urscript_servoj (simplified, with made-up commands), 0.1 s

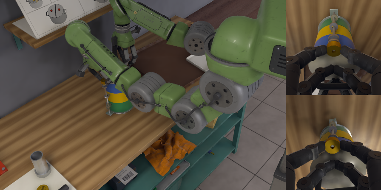R joints -13 28 50 36 125 147 -35, 618 -59 188, 1 8 -100, -98 18 0, 17, tips 18 -18 145, 18 16 146, -18 6 145, -18 -3 146. L joints -6 32 37 48 138 153 -54, 621 53 195, -3 -34 -94, 100 -10 0, 17, tips 19 17 145, 18 -16 146, -18 -3 146, -18 6 145. Torso joints 747. Base. Camera -103 784 997, 45 -59 -67, -83 -56 -6
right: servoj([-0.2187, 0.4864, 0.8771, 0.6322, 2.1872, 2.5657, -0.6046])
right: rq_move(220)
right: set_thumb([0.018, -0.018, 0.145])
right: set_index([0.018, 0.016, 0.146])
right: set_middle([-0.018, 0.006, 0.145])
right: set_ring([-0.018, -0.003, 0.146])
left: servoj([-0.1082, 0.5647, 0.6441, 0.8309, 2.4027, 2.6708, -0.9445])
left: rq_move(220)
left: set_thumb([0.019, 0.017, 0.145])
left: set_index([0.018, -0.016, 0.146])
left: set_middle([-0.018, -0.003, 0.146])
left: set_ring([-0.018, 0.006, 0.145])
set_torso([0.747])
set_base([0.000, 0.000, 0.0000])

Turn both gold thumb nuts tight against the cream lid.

right: servoj([-0.2218, 0.4883, 0.8624, 0.6497, 2.1785, 2.5630, -0.5514])
right: rq_move(250)
right: set_thumb([0.018, 0.012, 0.129])
right: set_index([0.019, -0.028, 0.115])
right: set_middle([-0.018, -0.035, 0.112])
right: set_ring([-0.018, 0.039, 0.110])
left: servoj([-0.1081, 0.5662, 0.6453, 0.8272, 2.4015, 2.6714, -0.9511])
left: rq_move(249)
left: set_thumb([0.018, -0.014, 0.128])
left: set_index([0.020, 0.029, 0.114])
left: set_middle([-0.018, 0.039, 0.110])
left: set_ring([-0.018, -0.035, 0.112])
set_base([0.000, 0.000, 0.0001])
